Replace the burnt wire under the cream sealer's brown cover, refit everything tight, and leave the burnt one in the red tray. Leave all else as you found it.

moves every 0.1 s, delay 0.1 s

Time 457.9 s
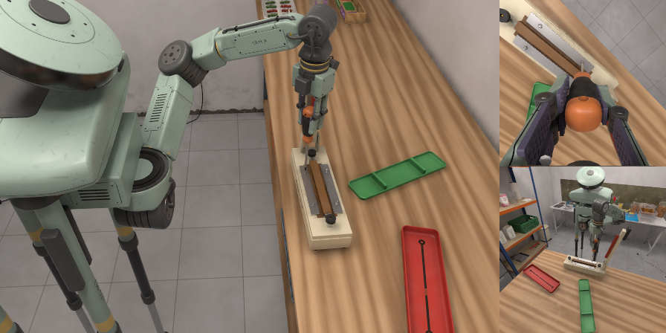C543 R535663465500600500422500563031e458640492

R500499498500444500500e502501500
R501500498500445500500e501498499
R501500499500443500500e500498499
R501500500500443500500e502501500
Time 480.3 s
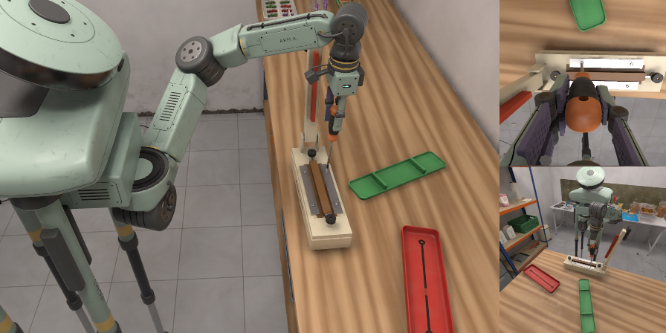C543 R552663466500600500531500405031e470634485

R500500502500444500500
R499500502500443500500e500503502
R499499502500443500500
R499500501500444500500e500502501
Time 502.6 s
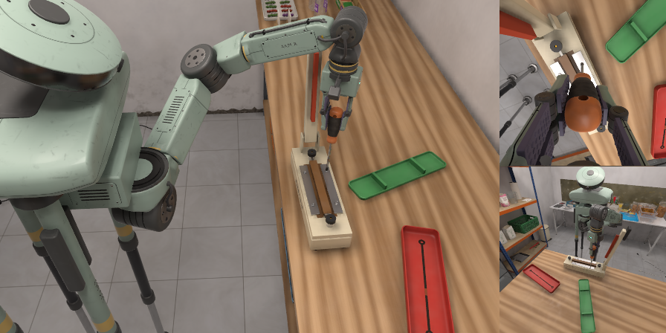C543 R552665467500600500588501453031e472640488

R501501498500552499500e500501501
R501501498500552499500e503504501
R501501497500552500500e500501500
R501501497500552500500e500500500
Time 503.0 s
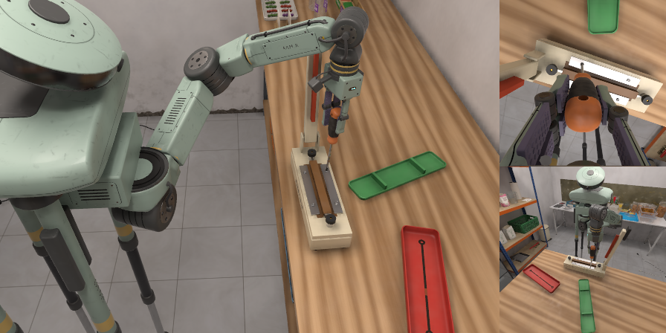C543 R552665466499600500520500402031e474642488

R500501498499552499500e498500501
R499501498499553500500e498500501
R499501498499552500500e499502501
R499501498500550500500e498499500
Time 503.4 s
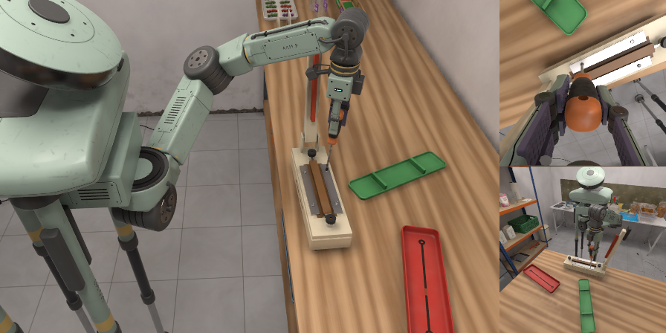C543 R552665465499600500446500416031e473642488

R499501499499531500500
R500501499499512499500
Re497500501
hold
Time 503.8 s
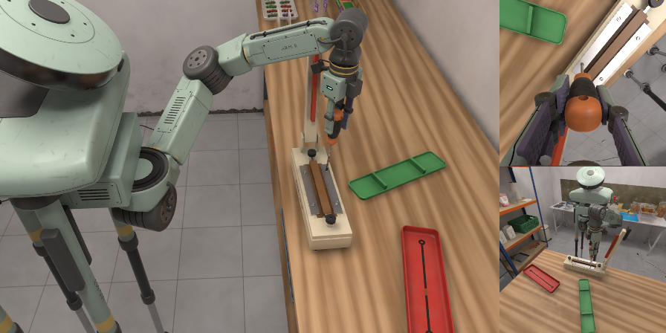C543 R551665465500600500426500433031e473642489

hold
R500501499499519500500
R499501499499536500500e500504502
R498501499499542500500e496498501
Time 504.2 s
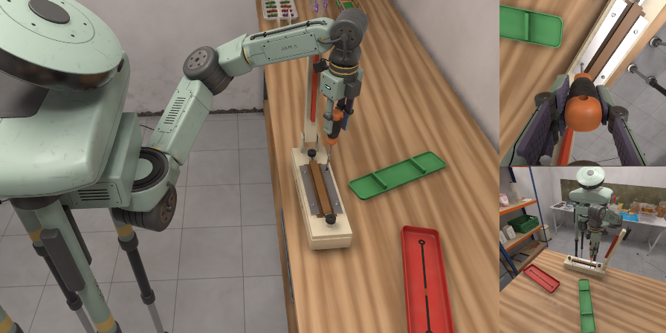C543 R551665465500600500415500448031e473642489

R498501499499541500500
R499501499500527500500
hold
hold
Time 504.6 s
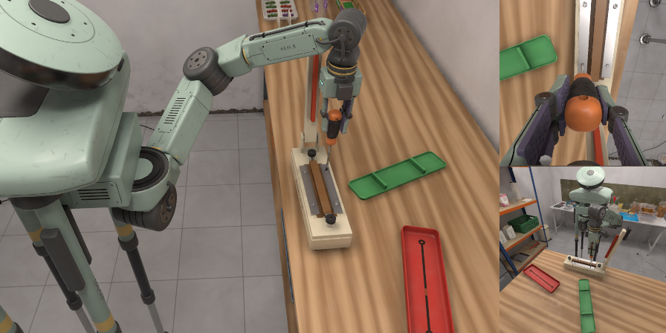C543 R550665464500600500401500489031e473643489

hold
R501501500499499500500e498498499
R501501500499497500500
R501500500499497500500
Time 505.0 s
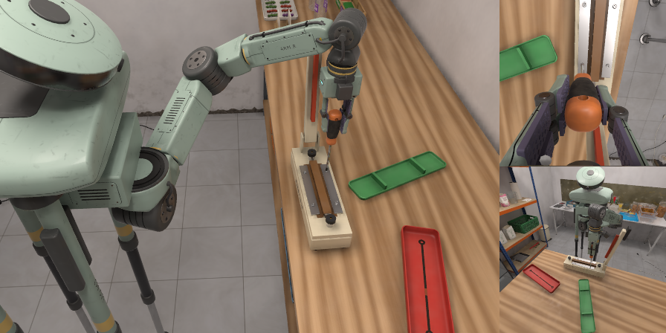C543 R550665465500600500401500488031e472642489

hold
R500498499
R500496499
R500495500
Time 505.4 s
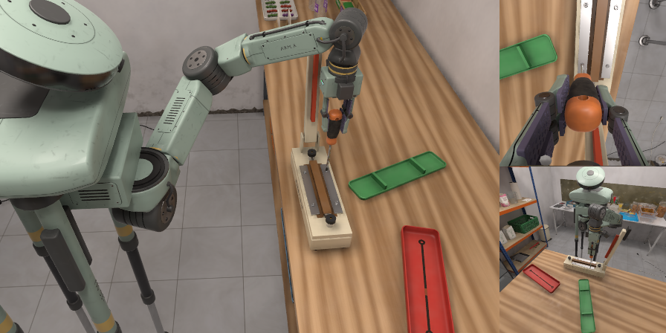C543 R551665464500600500401500487031e473642489

R500495500
R500495500
R500495500501498500500
R500494498501490500500
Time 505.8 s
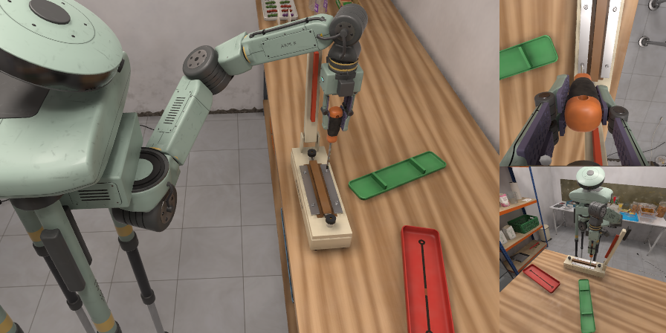C543 R551663464500600500401500486031e473641488

R500494494500479500500
R500496489500464500500e496485494
R500498486500453500500e493480492
R500499485500448500500e494482492
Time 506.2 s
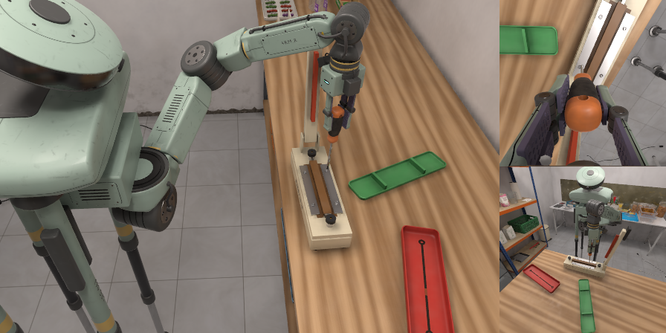C543 R551661461500600500415500447031e472637486

R500500485500446500500e500493495
R500500485500447500500e502497497
R501500485499447500500e503498497
R501499484499446500500e502493495
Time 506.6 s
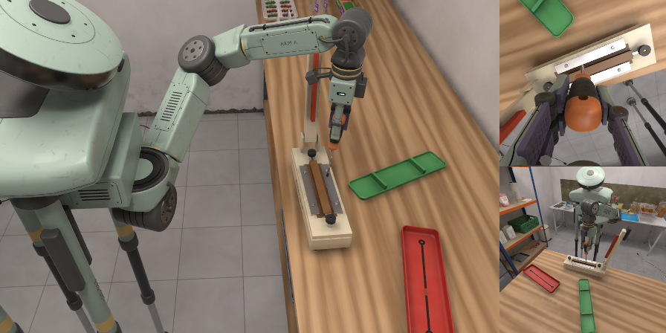C543 R551661454500600500480500402031e471632484

R500500485500446500500e503495496
R500500485500445500500e503496496
R500500485500446500500e503496496
R500499485500447500500e504497496
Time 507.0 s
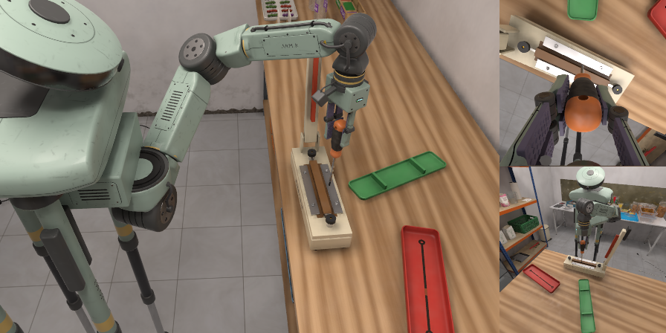C543 R551661447500600500558500419031e473630482

R500500484500447500500e506499497
R501500484500446500500e512509500
R501500485500446500500e513510500
R500501487499453500500e509506499
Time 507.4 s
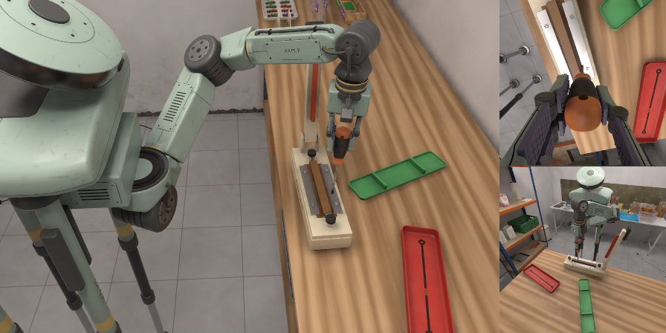C543 R551661440500600500599500486031e476631481

R500501490499464500500e503499498
R500501494500479500500
R500501498500492500500
R500500500500498500500
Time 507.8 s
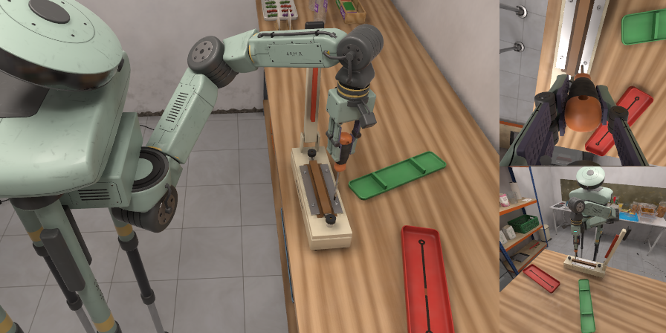C543 R551662437500600500595500531031e478631480

hold
hold
R503502502
R506504504
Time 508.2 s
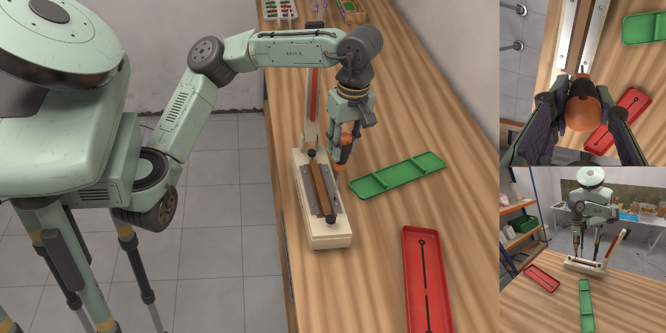C543 R551662437500600500595500531031e478631480

R505504503
R502504501
R500505500
R500506500500503500500
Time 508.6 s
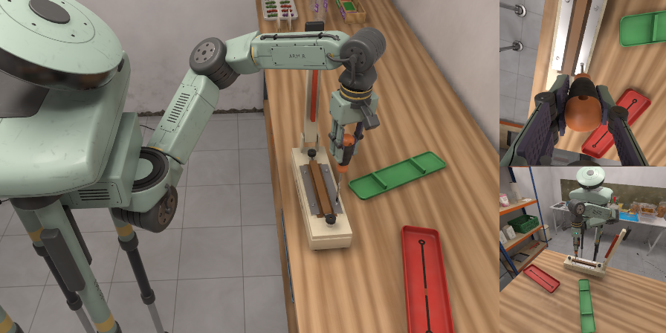C543 R553664438500600500595500531031e479632480

R501504500500523500500
R503503500501545500500e511516504
R504502499501554500500
R504502499500556500500e514519502
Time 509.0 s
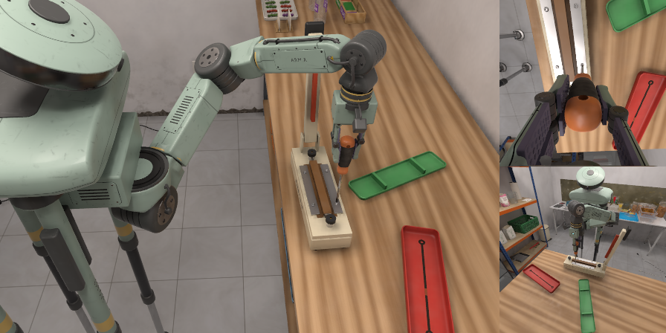C543 R553665438500600500599500487031e481636481

R503502498500557500500e509512501
R503502498500557499500e504505500
R502502497500557499500e502502500
R502502497500557500500e502502500
